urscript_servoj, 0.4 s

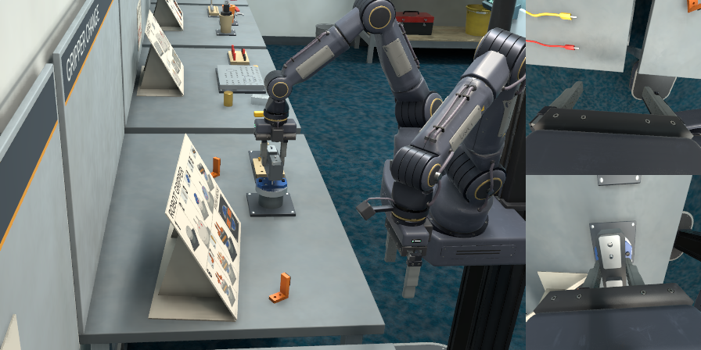R joints -37 41 -38 97 6 50 90, 484 -151 142, 1 0 -100, -100 -4 -1, 40. L joints 14 9 -31 98 -11 60 -40, 322 502 206, 0 0 -100, 0 -100 0, 110. Torso joints 579. Base. Camera 734 1536 921, -12 -89 -43, -99 11 5
servoj([-0.6407, 0.7212, -0.6659, 1.6903, 0.0989, 0.8777, 1.5669]) # right
rq_move(163) # right
servoj([0.2495, 0.1647, -0.5369, 1.7183, -0.1924, 1.0421, -0.6926]) # left
rq_move(0) # left
set_torso([0.579])
set_base([0.000, 0.000, 0.0000])

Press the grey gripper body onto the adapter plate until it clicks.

servoj([-0.6401, 0.7433, -0.6671, 1.7077, 0.1130, 0.8435, 1.5967]) # right
rq_move(254) # right
servoj([0.2508, 0.1627, -0.5375, 1.7208, -0.1923, 1.0408, -0.6948]) # left
set_base([0.000, 0.000, 0.0001])
